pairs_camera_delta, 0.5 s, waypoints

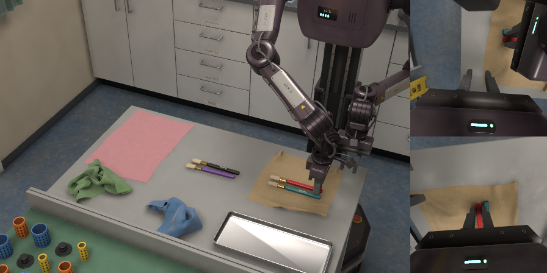R 364 166 1721, 1 78 62, -42 57 -71, 15. L 466 101 1730, -3 84 54, -91 -25 34, 30. Base. Camera 2069, -1 -78 -62

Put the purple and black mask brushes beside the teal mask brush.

R: position x=+0 y=-4 z=-3 rotation rx=-0.1 ry=+0.0 rz=+0.0 grip=+15 | L: position x=+0 y=+0 z=+0 rotation rx=-0.1 ry=+0.0 rz=+0.0 | base forward=+0 left=+0 turn_left=+0.0
